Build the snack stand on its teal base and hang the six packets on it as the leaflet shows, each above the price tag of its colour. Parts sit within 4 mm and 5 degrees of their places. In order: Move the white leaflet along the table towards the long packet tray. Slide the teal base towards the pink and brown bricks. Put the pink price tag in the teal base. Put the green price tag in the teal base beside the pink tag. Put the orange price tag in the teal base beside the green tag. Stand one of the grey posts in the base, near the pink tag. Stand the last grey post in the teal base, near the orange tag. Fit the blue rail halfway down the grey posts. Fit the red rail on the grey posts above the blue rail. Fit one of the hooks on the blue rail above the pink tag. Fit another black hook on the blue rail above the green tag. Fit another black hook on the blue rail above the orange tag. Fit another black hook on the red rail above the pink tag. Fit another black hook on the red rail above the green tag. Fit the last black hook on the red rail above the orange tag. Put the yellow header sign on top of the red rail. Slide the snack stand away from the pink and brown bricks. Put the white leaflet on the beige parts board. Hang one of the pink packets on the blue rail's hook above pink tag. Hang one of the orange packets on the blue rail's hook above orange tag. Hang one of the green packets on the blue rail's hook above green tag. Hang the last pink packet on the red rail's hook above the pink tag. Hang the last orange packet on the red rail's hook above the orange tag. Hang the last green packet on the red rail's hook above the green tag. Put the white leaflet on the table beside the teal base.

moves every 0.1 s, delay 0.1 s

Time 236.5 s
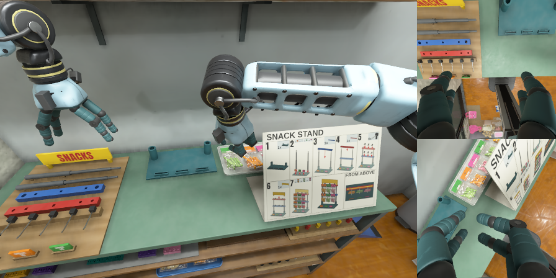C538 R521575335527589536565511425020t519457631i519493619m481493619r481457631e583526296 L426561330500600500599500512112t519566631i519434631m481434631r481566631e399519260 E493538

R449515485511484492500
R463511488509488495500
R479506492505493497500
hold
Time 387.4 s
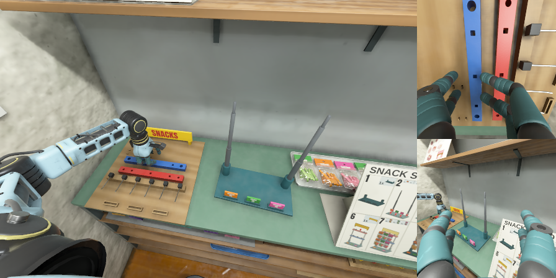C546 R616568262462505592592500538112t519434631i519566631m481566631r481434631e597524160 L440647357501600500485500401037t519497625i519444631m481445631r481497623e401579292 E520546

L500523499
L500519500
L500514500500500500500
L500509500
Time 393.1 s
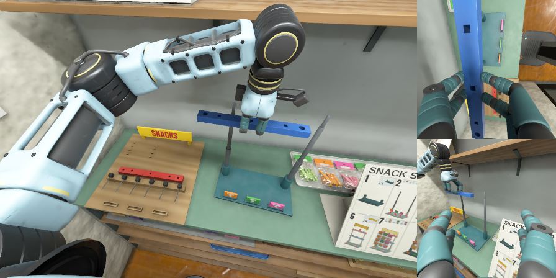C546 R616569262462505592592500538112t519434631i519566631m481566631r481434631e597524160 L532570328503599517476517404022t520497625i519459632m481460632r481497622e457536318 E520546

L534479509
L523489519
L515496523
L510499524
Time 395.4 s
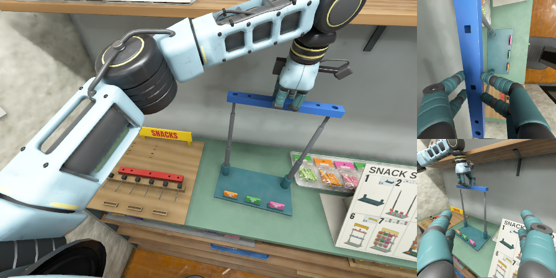C546 R616568262462505592592500538112t519434631i519566631m481566631r481434631e597524160 L550563339504598518474518405022t520497625i519459632m481460632r481497622e476529311 E520546

hold
hold
L499499499
hold
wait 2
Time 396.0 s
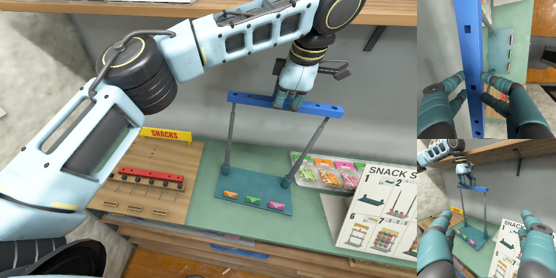C546 R616568262462505592592500538112t519434631i519566631m481566631r481434631e597524160 L550563339504598518473519405022t520497625i519459632m481460632r481497622e476529311 E520546

hold
L498500499
L498501500
L498502500
L498502500
L498503499
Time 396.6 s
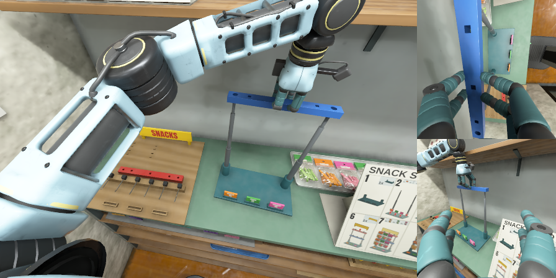C546 R616568262462505592592500538112t519434631i519566631m481566631r481434631e597524160 L550564339504598518473519405022t520497625i519459632m481460632r481497622e476530311 E520546

L498504499
L498505499
L498505499
L499506499
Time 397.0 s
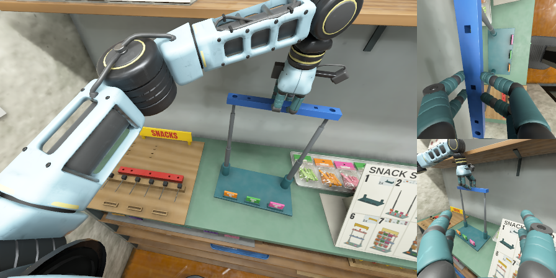C546 R616568262462505592592500538112t519434631i519566631m481566631r481434631e597524160 L550565339504598518473519405022t520497625i519459632m481460632r481497622e476530311 E520546

L499506499
L499506499
L498505499
L498505500
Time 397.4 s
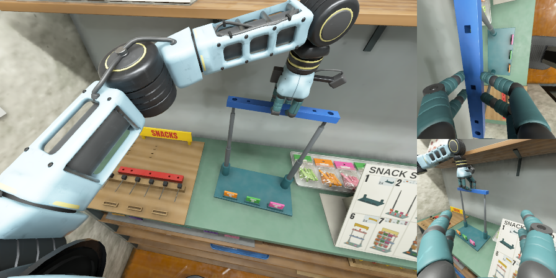C546 R616568262462505592592500538112t519434631i519566631m481566631r481434631e597524160 L550568339504598518473519405022t520497625i519459632m481460632r481497622e476532312 E520546

L498505500
L498506499
L498506499
L498506499
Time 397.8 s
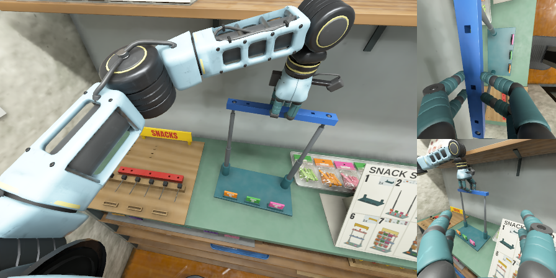C546 R616568262462505592592500538112t519434631i519566631m481566631r481434631e597524160 L550570339504598518473519405022t520497625i519459632m481460632r481497622e475533312 E520546

L498505499
L498505499
L498505499
L499506500
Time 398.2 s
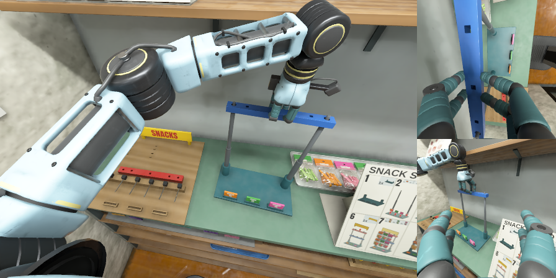C546 R616568262462505592592500538112t519434631i519566631m481566631r481434631e597524160 L550572339504598518473519405022t520497625i519459632m481460632r481497622e475534313 E520546

L499506500
L499506499
L498505499
L498505499
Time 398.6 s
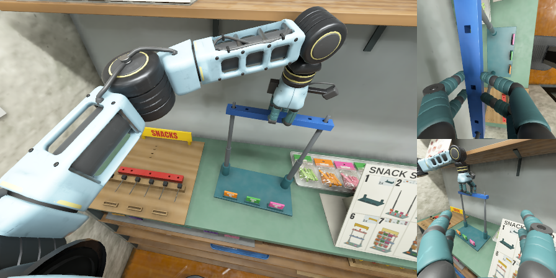C546 R616568262462505592592500538112t519434631i519566631m481566631r481434631e597524160 L550575339504598518473519405022t520497625i519459632m481460632r481497622e474535313 E520546

L498505499e499500500
L498505499499500499500e498498500
Le499501501
L498499500500500500500t497499500r500498500
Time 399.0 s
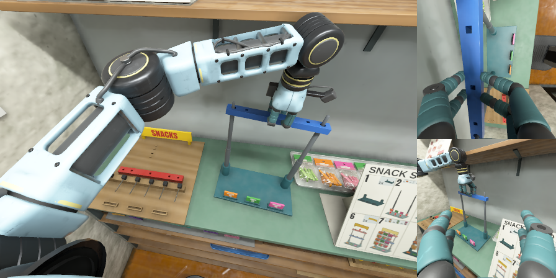C546 R616568262462505592592500538112t519434631i519566631m481566631r481434631e597524161 L550576339504598518473519405022t520497625i519459633m481459632r481496621e474535314 E520546

L499499500500500500500t496499500r500497501
L499500500t495498499r500495500
Lt497495496r500492498
Lt499492494r500490495
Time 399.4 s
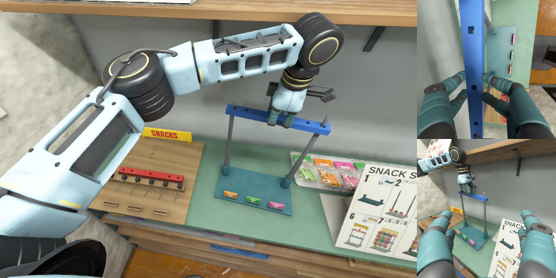C546 R616569262462505592592500538112t519434631i519566631m481566631r481434631e597524161 L550576340504598518473519405023t516499627i519461633m481460632r481499624e474535313 E520546

Lt502490492r500487492
hold
L498497499499500499500
L498491499
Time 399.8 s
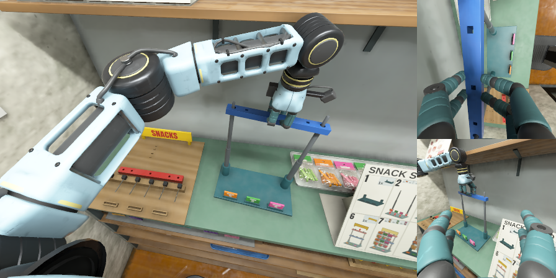C546 R616569262462505592592500538112t519434631i519566631m481566631r481434631e597524161 L550576339504598518473519405022t517497624i519459633m481459632r481497624e474535314 E520546

L498485499
L498483499t503499502r500497496
L498482499t504498502
L499482499t505497502
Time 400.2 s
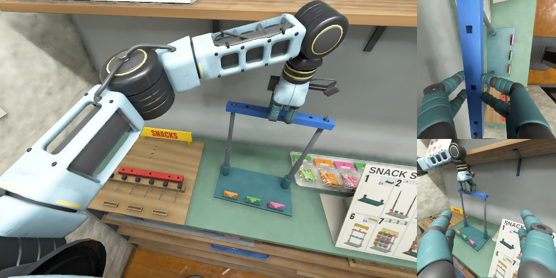C546 R616569261462505592592500538112t519434631i519566631m481566631r481434631e597524160 L550572339504598517474518405023t518499626i519460633m481460633r481499624e474534313 E520546

L498483499t504493498r500491493
L498483499t501489494r500487491
L498483500m500513499
L498484499
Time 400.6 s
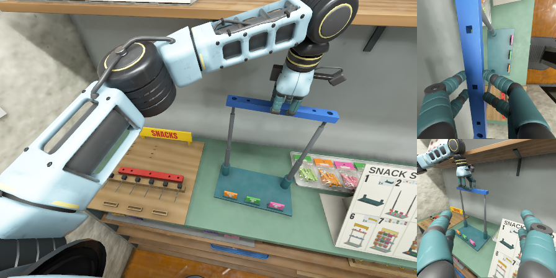C546 R616569262462505592592500538112t519434631i519566631m481566631r481434631e597524160 L550566339504598517474518405022t522499628i519460633m481462633r481501624e475531312 E520546

L498489499
hold
L499497499
hold
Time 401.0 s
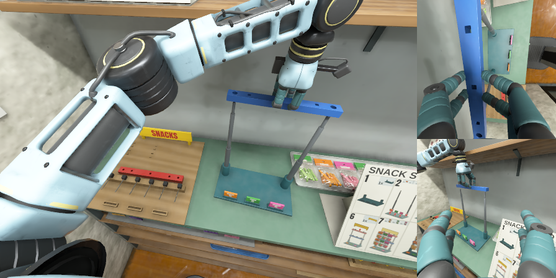C546 R616569262462505592592500538112t519434631i519566631m481566631r481434631e597524160 L550562339504598517473518405022t522498627i519460633m481461633r481499623e476530311 E520546

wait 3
L498501500499501499500
L498503500499502498500
L498503500499502498500
hold
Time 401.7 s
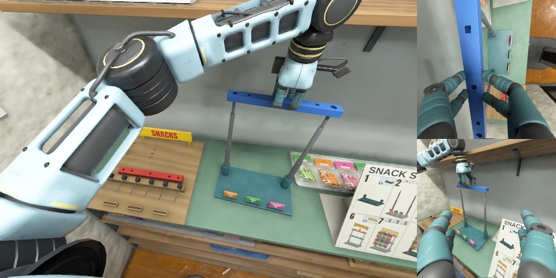C546 R616569262462505592592500538112t519434631i519566631m481566631r481434631e597524160 L550563340505598517473517405022t522498627i519460633m481461633r481499623e476530311 E520546

hold
hold
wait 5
L498500499500500499500
L498501499
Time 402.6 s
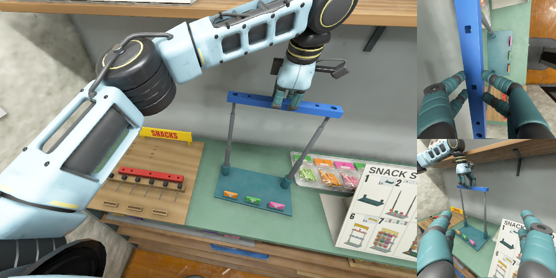C546 R616569262462505592592500538112t519434631i519566631m481566631r481434631e597524160 L550563340506598516472517406022t522498627i519460633m481461633r481499623e475530311 E520546

L498502499499500499500
L498502499
L499502499
L499503499
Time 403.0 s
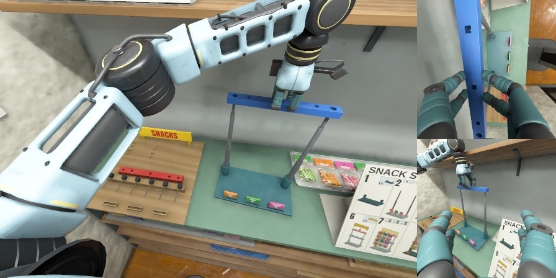C546 R616569262462505592592500538112t519434631i519566631m481566631r481434631e597524160 L550564340507599515472517405022t522498627i519460633m481461633r481499623e475531312 E520546

L498505499
L498506499
L498506499
L498505499
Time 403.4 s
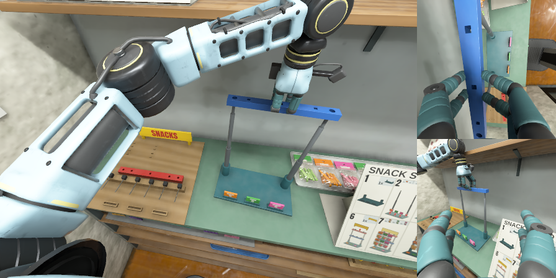C546 R616569262462505592592500538112t519434631i519566631m481566631r481434631e597524160 L550566339507599515472517405022t522498627i519460633m481461633r481499623e474532312 E520546

L498505499
L499505499e500498499
L499506499e500498499
L498506499e499500500
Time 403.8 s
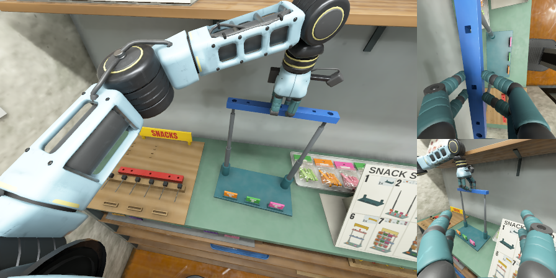C546 R616569261462505592592500538112t519434631i519566631m481566631r481434631e597524160 L550568339507599515472517405022t522498627i519460633m481461633r481499623e474533313 E520546

L498505499e499503501
L498505500
L498505500
L498506499
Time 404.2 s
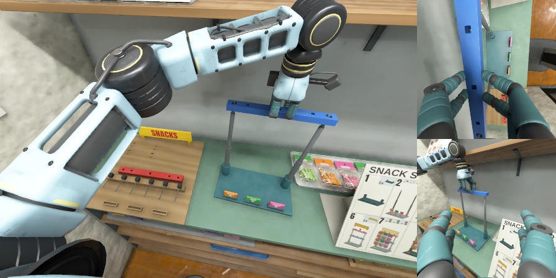C546 R616568262462505592592500538112t519434631i519566631m481566631r481434631e597524160 L550570339508599515472517405022t522498627i519460633m481461633r481499623e473533313 E520546

L498506499
L498506499
L499505499
L499505499
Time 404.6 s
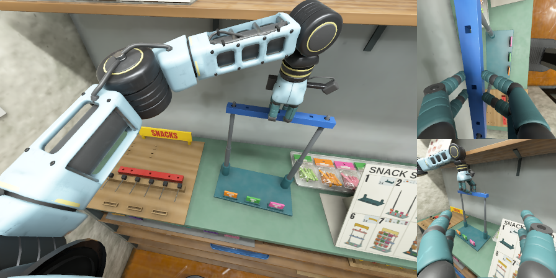C546 R616568262462505592592500538112t519434631i519566631m481566631r481434631e597524160 L550573340507599515472517405022t522498627i519460633m481461633r481499623e473534314 E520546

L499505499
L498506499
L498506499
L498506499
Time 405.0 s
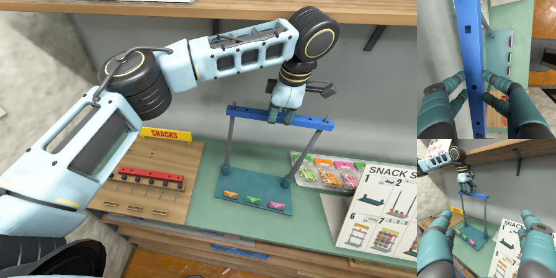C546 R616568262462505592592500538112t519434631i519566631m481566631r481434631e597524160 L550575339507599515472517405022t522498627i519460633m481461633r481499623e473535314 E520546

L498504499
hold
hold
hold
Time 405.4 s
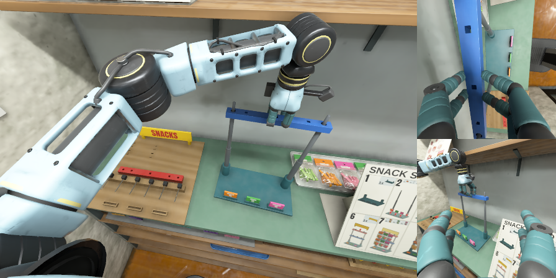C546 R616568261462505592592500538112t519434631i519566631m481566631r481434631e597524160 L550577339507599515472517405022t522498627i519460633m481461633r481499623e472536314 E520546

L499509499
L499520499
L499530500
L498533500
L498534499
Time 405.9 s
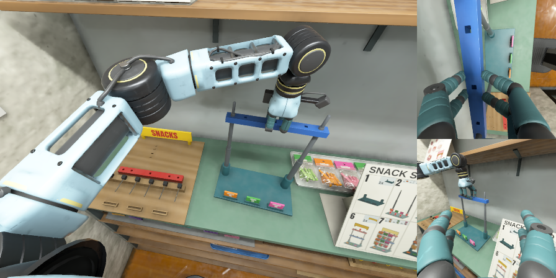C546 R616568262462505592592500538112t519434631i519566631m481566631r481434631e597524160 L550583340507599515472517405022t522498627i519460633m481461633r481499623e472539315 E520546

L498534499
L498535499e498513502
L498535499
L499534499
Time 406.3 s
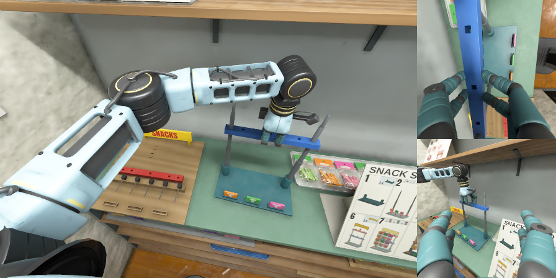C546 R616568261462505592592500538112t519434631i519566631m481566631r481434631e597524160 L550596340507599515472517405022t522498627i519460633m481461633r481499623e471545316 E520546

L499534499
L499531499
L498527499
L498519499
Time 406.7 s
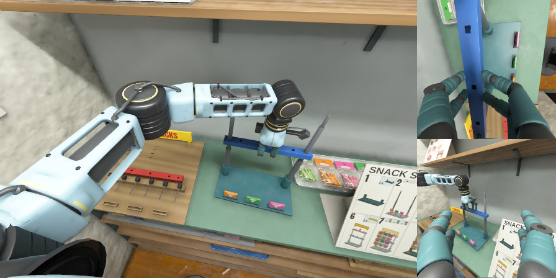C546 R616568261462505592592500538112t519434631i519566631m481566631r481434631e597524160 L550609339507599515472516405022t522498627i519460633m481461633r481499623e471551316 E520546

L498512499
L499505500
hold
hold
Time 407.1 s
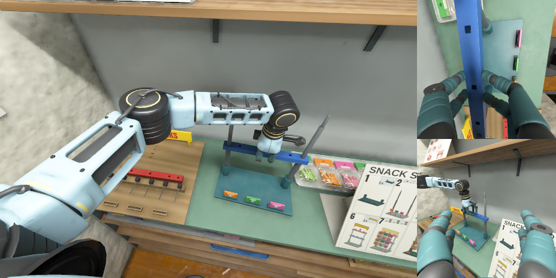C546 R616568261462505592592500538112t519434631i519566631m481566631r481434631e597524160 L550614340507599515472517405022t522498627i519460633m481461633r481499623e471553316 E520546

hold
Lt495506501i500489500m500488500r500503503
Lt493509501i500485498m500483498r500504503
Lt493512501i500483498m500483498r500506505
Lt497505501i500486498m500486498r500504503
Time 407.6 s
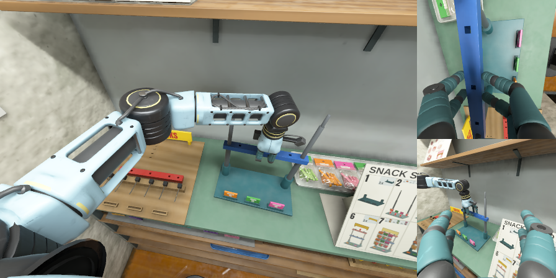C546 R616568262462505592592500538112t519434631i519566631m481566631r481434631e597524160 L551614340507599515472517405032t518501628i519454633m481455633r481500624e471554316 E520546

Lt502498500i500493500m500493500r500500501
Lt503494500i500499500m500499500r500498499
Lt503495499i500502500
hold
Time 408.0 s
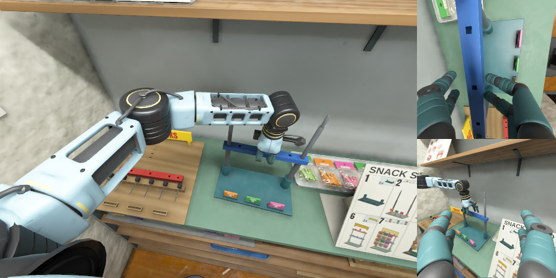C546 R616568262462505592592500538112t519434631i519566631m481566631r481434631e597524160 L551614340507599515472517405047t517505628i519441631m481442632r481503627e471554316 E520546

Lr500499500
Lt501499500i500501500
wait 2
L498491497
L497483493
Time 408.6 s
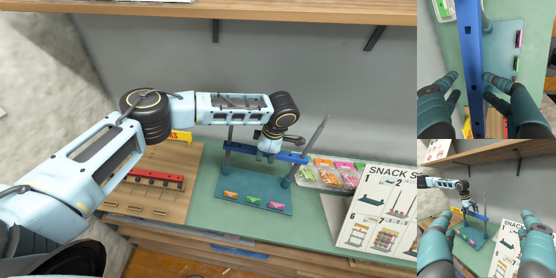C546 R616568262462505592592500538112t519434631i519566631m481566631r481434631e597524160 L551614340507599515472517405041t519501628i519444631m481444632r481502626e471554316 E520546

L493480480
L488483465e487488504
L477491452499500501500
L465499449497499501500
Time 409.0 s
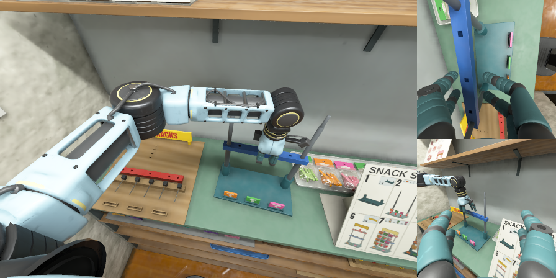C546 R616568261462505592592500538112t519434631i519566631m481566631r481434631e597524160 L548608331508598516472517406041t519501628i519444631m481444631r481502626e468551317 E520546

L449508465495496502500
L436514487492494503500
L429517504491493504500e440506503
L426519511490493505500
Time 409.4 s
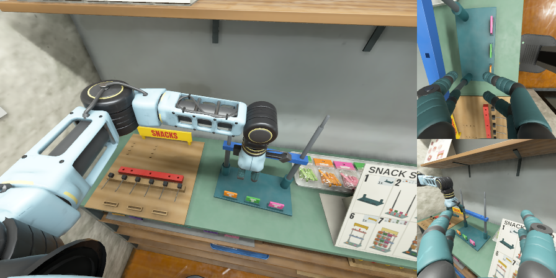C546 R616568262462505592592500538112t519434631i519566631m481566631r481434631e597524161 L530611321506599510476511404041t519501628i519444631m481444631r481502626e453551320 E520546

L426519512490493505500
L427519511490493505500
L427519512490493504500
L426520512490493504500e445505478
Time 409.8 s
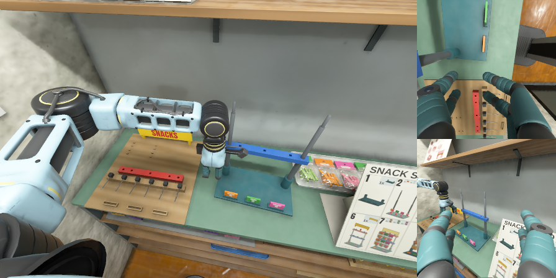C546 R616568261462505592592500538112t519434631i519566631m481566631r481434631e597524160 L504617325501600499484499401041t519501628i519444631m481444631r481502626e431553317 E520546

L426519513491493504500e451501476
L426519512491493505500
L426519512491493505500
L426520512491493504500
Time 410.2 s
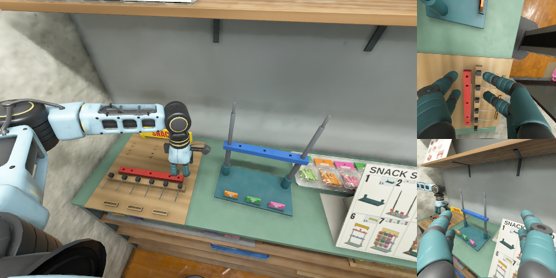C546 R616568262462505592592500538112t519434631i519566631m481566631r481434631e597524160 L478624329497599487493487401041t519501628i519444631m481444631r481502626e412555309 E520546

L426520513491493504500
L427520512491493504500
L430521512492493504500
L438524510493494504500
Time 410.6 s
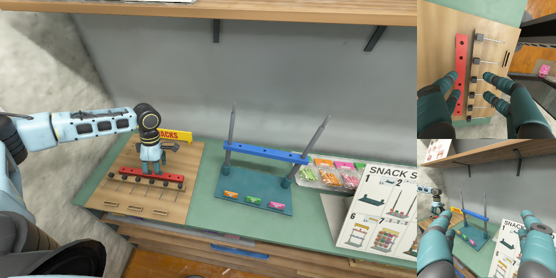C546 R616568262462505592592500538112t519434631i519566631m481566631r481434631e597524161 L452632334495597476503476403041t519501628i519444631m481444631r481502626e401556299 E520546

L456527507495496503500
L475527504
L489519501
L496509499500500501500
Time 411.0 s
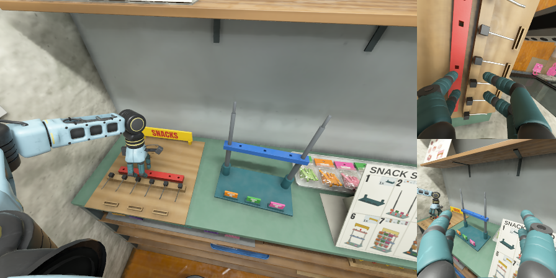C546 R616568262462505592592500538112t519434631i519566631m481566631r481434631e598524161 L438641336494595469508470405041t519501628i519444631m481444631r481502626e399558296 E520546

hold
hold
hold
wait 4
L501500500
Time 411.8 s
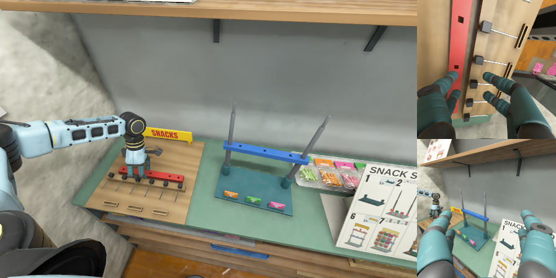C546 R616568262462505592592500538112t519434631i519566631m481566631r481434631e597524161 L437642336493595469508470405041t519501628i519444631m481444631r481502626e399559297 E520546

hold
hold
hold
Lt500496498r500495497
hold
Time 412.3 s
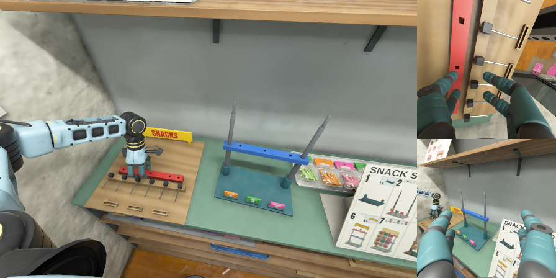C546 R616568262462505592592500538112t519434631i519566631m481566631r481434631e597524161 L437642336493595469508470405041t519501628i519444631m481444631r481502626e399559297 E520546

Lr500496497
Lr500498498
hold
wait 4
L499509497e503498504
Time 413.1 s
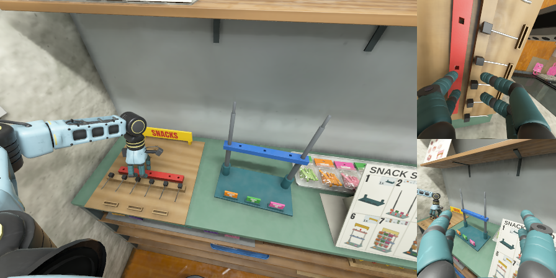C546 R616568262462505592592500538112t519434631i519566631m481566631r481434631e597524161 L437642336493595470508470405037t519497626i519444631m481444631r481497623e399559297 E520546

L498517496500500501500e504501504
L499518497
L499514498
L499509499
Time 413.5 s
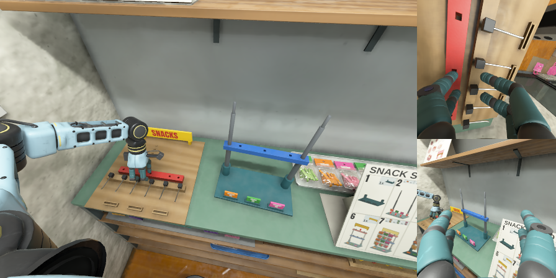C546 R616568262462505592592500538112t519434631i519566631m481566631r481434631e597524161 L437648335492595469509470405037t519497626i519444631m481444631r481497623e400559298 E520546

L500505500
L500504501i500499500
L501504504i500498500
L501503508i500497499
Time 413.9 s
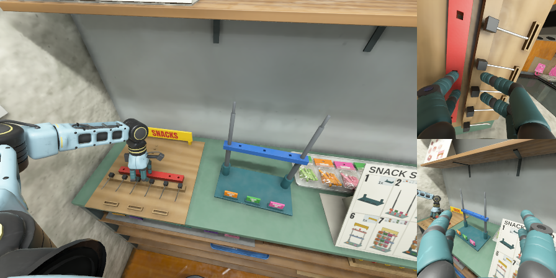C546 R616568262462505592592500538112t519434631i519566631m481566631r481434631e597524161 L437649336492595471509471405035t519497626i519446631m481444631r481497623e401560299 E520546

L502503511i500493499
L502503514i500488498
L502503515i500486497
L502503515i500485496
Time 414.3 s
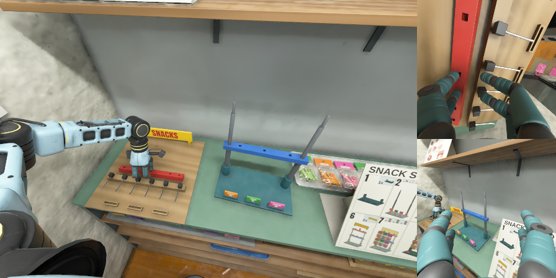C546 R616568262462505592592500538112t519434631i519566631m481566631r481434631e597524161 L438649340492595470509471405038t519497626i519443631m481444631r481497623e402561301 E520546

L502500515i500497499
L502498514i500505501
L502498513i500509502
L502496512
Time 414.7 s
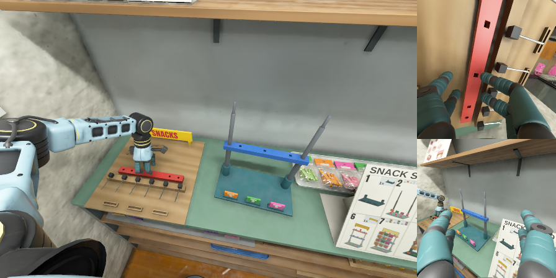C546 R616568262462505592592500538112t519434631i519566631m481566631r481434631e597524160 L438650345492595469509470405043t519497626i519438630m481444631r481497623e407562304 E520546

L502494510
L501488506
L500483502
L499486499
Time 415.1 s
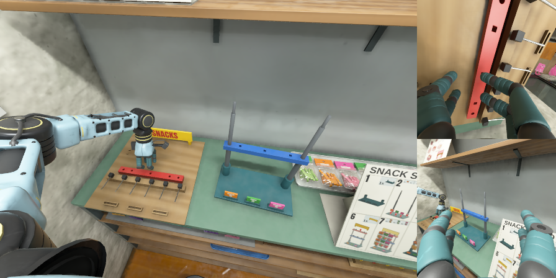C546 R616568262462505592592500538112t519434631i519566631m481566631r481434631e597524160 L439647349492595469509470405038t519497626i519443631m481444631r481497623e409562306 E520546

hold
hold
L500499500
hold
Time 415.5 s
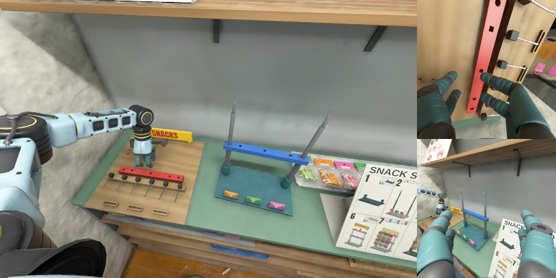C546 R616568262462505592592500538112t519434631i519566631m481566631r481434631e597524161 L439644349492595470509470405038t519497626i519443631m481444631r481497623e408561305 E520546

hold
hold
L500499494500504498500
L500498489499509496500
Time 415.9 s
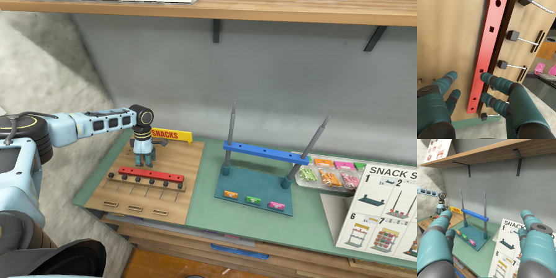C546 R616568262462505592592500538112t519434631i519566631m481566631r481434631e597524160 L439644349492595469508470405038t519497626i519443631m481444631r481497623e408561305 E520546

L499497485499513494500
L499497483499515493500
L499497482499516493500
L499497482498516493500
